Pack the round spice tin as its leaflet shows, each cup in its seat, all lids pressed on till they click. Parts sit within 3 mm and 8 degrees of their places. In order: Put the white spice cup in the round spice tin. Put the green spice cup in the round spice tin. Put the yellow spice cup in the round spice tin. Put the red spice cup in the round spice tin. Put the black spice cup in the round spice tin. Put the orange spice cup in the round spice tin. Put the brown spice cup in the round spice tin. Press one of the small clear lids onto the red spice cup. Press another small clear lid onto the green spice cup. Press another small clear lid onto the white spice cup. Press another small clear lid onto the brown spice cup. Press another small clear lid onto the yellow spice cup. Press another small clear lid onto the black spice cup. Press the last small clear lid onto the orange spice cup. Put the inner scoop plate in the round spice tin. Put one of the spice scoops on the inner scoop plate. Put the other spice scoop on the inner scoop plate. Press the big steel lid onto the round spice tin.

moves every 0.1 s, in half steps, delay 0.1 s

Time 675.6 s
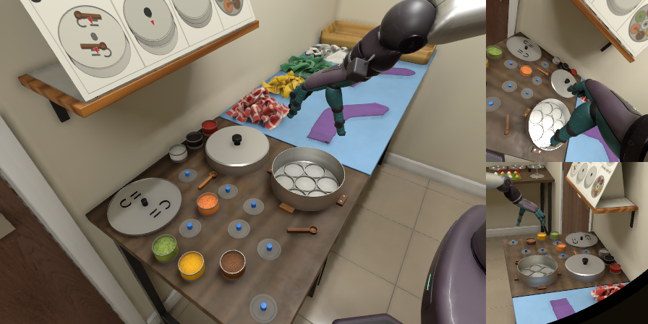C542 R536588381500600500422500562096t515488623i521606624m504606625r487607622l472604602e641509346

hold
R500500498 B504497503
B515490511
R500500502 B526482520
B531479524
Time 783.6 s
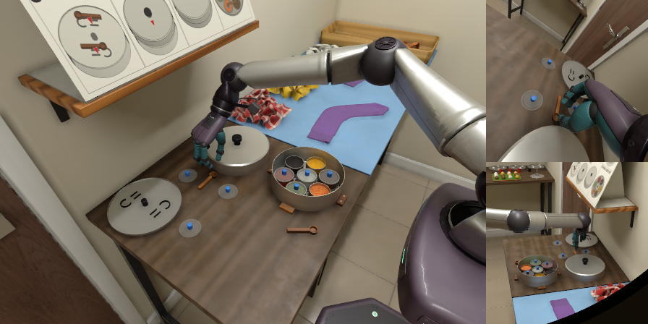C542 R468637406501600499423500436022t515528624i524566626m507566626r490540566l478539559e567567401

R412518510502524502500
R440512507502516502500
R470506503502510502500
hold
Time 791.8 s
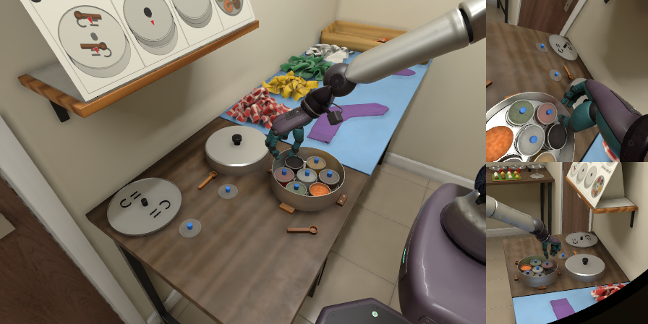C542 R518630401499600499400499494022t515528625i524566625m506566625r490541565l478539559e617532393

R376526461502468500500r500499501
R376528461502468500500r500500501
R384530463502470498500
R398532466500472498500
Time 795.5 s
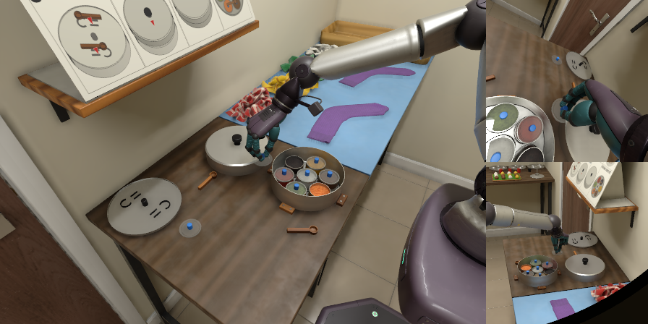C542 R512628403500600500408500461003t515539625i524557626m506557625r490542556l478542551e617545399

R604506542
R586518534500498500500
R557528522
R530528511500498498500
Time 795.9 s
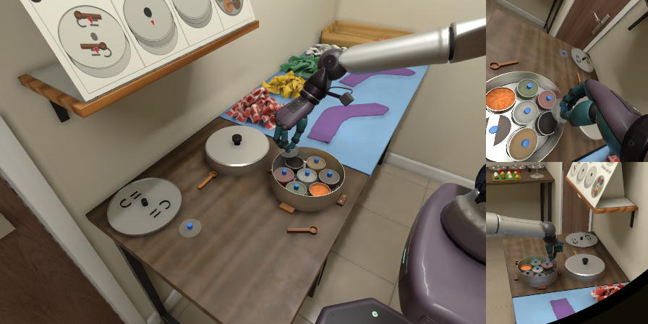C542 R531629411500600499409500459003t515539625i524557626m506557625r490543556l478542551e633550395

R512520501
hold
hold
hold
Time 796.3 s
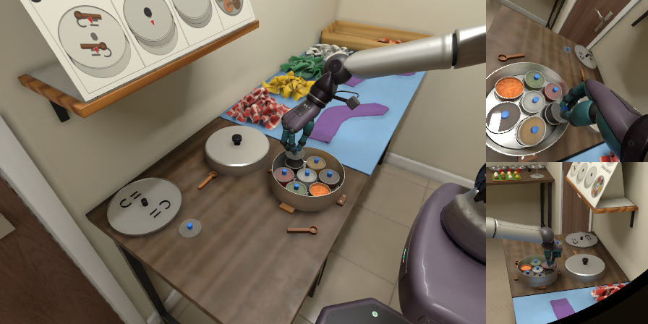C542 R534632412501600499409500458003t515539625i524557626m506557625r490543556l478542551e634551395

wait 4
R498500498
hold
hold
hold
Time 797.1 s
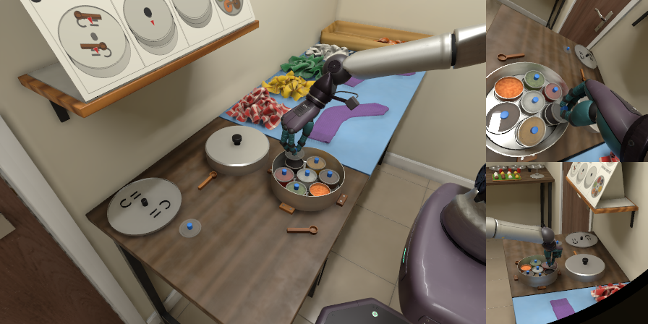C542 R533633412501600499409500458003t515539625i524557626m506557625r490543556l478542551e633551395

R502498496
R502500496
R502512498
R502526500498500498500
R502536500
R502536500
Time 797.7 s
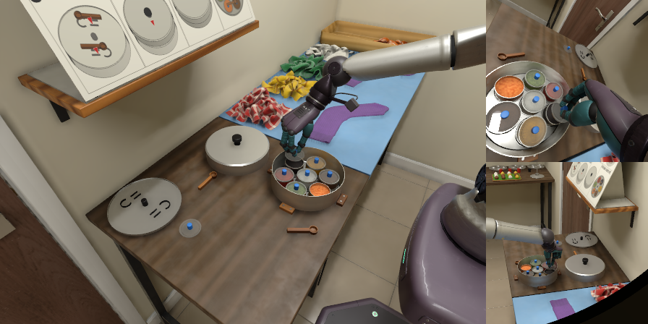C542 R534635412501600498409501458003t515539625i524557626m506557625r490543556l478542551e633553396

R502532500
R502526498
R500524498
R500522498
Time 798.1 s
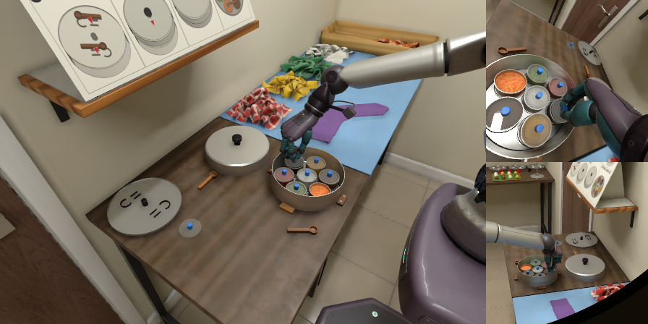C542 R534641412502600498409501458003t515539625i524557626m506557625r490543556l478542551e632556397

R500520498
hold
hold
R500512498t501510497i499495499m500497499
R500506498t500501500i500500501m500500501
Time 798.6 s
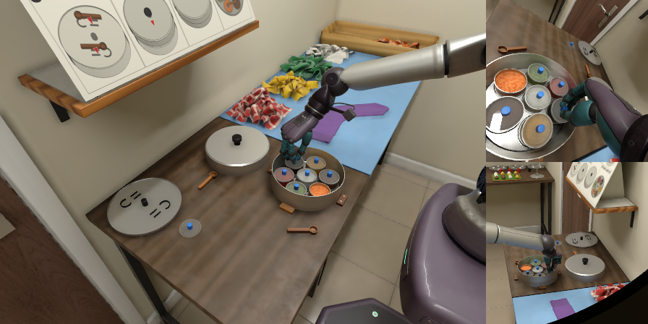C542 R534641412501600498409500458003t515539625i524557626m506557625r490543556l478542551e632556397

R498500498t500498500i500502500m500502500
R498494498t500496500i500505500m500504500
R498478498t500489499i500510499m500511500r500499502l500499501e502496498
R494460494t500489499i500510499m500510500r501496504l501498505e504482494
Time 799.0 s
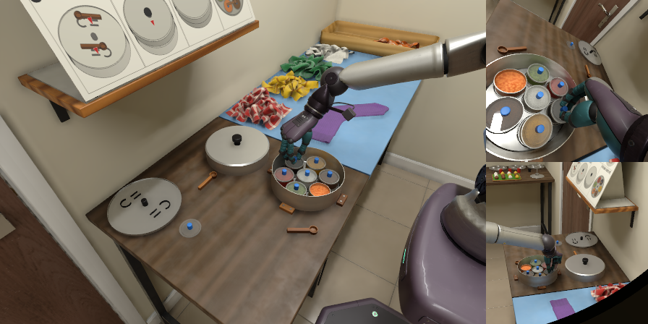C542 R534641412502600498409501458010t515535625i524560626m506560625r490543556l478542551e632556397

R477442481t500494499i500505499m500503500r500499505l500499503e494470494
R456434466i499500500r500499503l501498505
R428444445t500501500i500498500r500501504l500499504
R407462430500498500500
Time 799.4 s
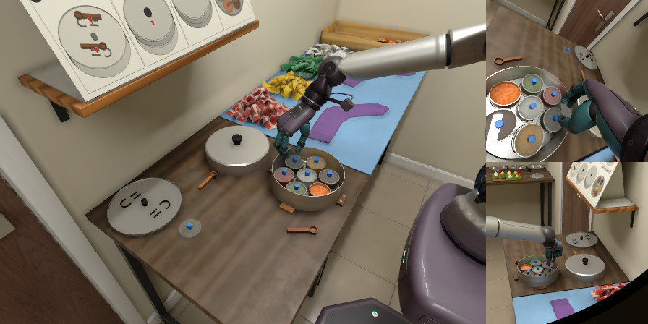C542 R527630408502600498409501458023t515527624i524566625m506565625r490541561l478539557e629549397

R394484421t500501500r500501503
R390500419502498502500r500500502l501500501
R390512417l501500501
R390520419r500499501e389490515
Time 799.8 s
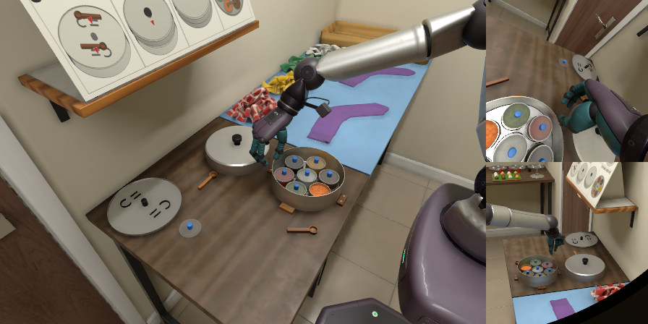C542 R511629396502600499410501457022t515528624i524565625m506565625r490541564l479539559e617545399

R390522417r500499501e386496511
R390524419
R390524419502498502500
R390524419
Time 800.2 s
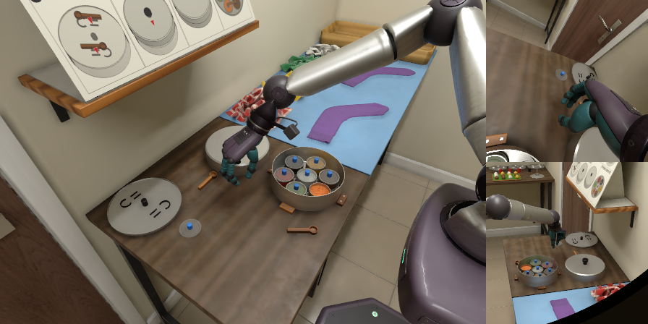C542 R490634381502600499410501457022t515528624i524565625m506565625r490540566l479539559e592543400

R392524419
R392524421
R399524424
R409520432502498504500
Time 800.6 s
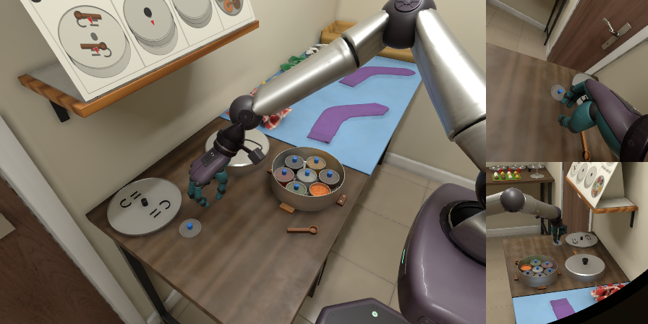C542 R473637369501600499410501456022t515528624i524565625m506565625r490540566l479539559e575543397

R430514447
R454510464
R477504481
R492502492
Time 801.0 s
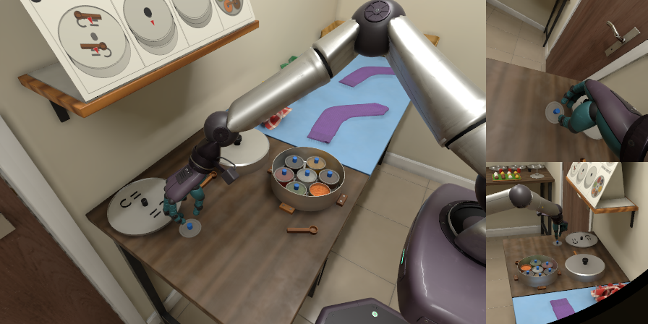C542 R461640359500600500411500455022t515528624i524565625m506565625r490540566l479539559e559544392

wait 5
R504498500
hold
R504498502
hold
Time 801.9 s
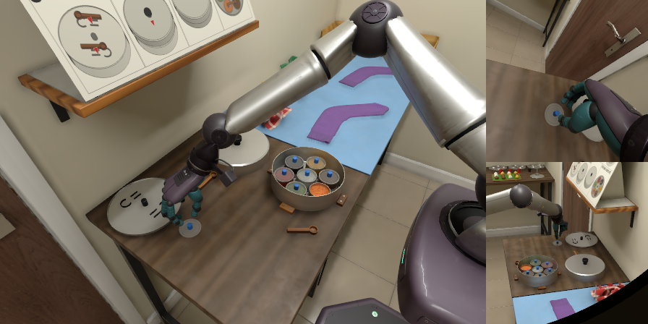C542 R461641359500600500411500455022t515528624i524565625m506565625r490540566l479539559e559545392

hold
hold
R502514500
R502528500
R502540500
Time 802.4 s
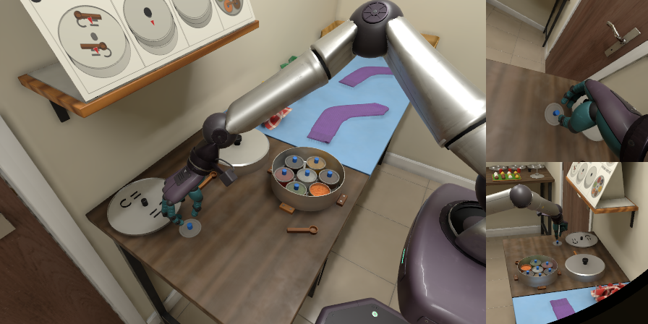C542 R461642360500600500411500455022t515528624i524565625m506565625r490540566l479539559e558546392

R502540500t500504500i500496500m500496500e490530506
R502532500e492526506
R504524500t500504500i500495500m500496500
Rt500504500i500495500m501496500
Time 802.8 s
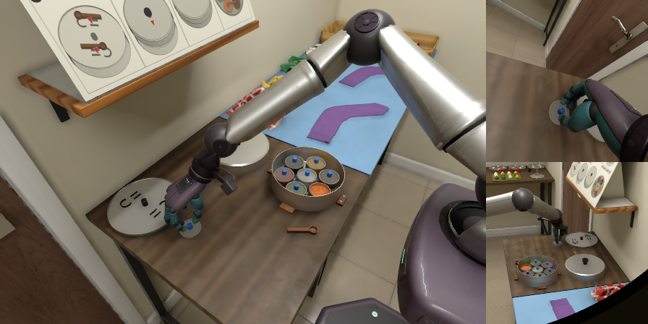C542 R461648360500600500411500455015t515531624i524562625m506561625r490540566l479539559e557550393

Ri500495500m501496500
Rt500503500i500495500m500495500
Rt500504500i499495500m500495500
Rt500499500i499499500m500495500
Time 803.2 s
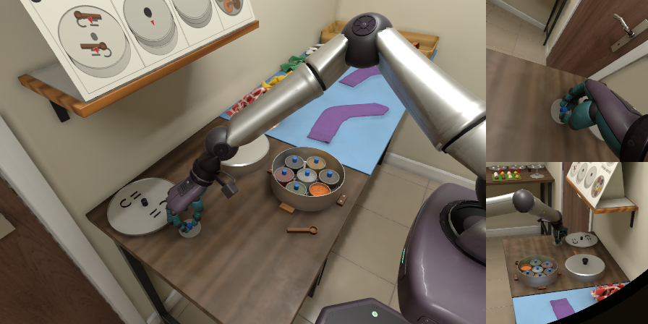C542 R461649360500600500411500455008t515534624i524557626m507557625r490540566l479539559e557550393

Rt500501500i499498500m500499500
R502490500t501508497i499496498m499498498r500500499l500500499
R504474500t502516495i499493497m499496497r500500497l500500497
R522452505t502513496
